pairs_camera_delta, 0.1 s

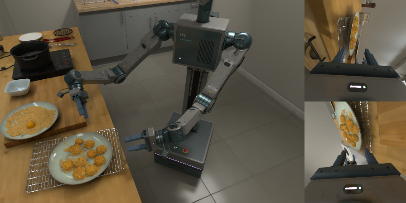R -336 63 1035, 36 89 -28, 1 29 96, 59. L -101 189 930, -98 22 2, -17 -71 -69, 60. Camera 829, 0 -76 -64

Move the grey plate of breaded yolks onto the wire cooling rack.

R: position x=-1 y=-1 z=-1 rotation rx=+0.0 ry=+0.0 rz=-0.1 | L: position x=-1 y=-1 z=+0 rotation rx=+0.0 ry=+0.1 rz=+0.1
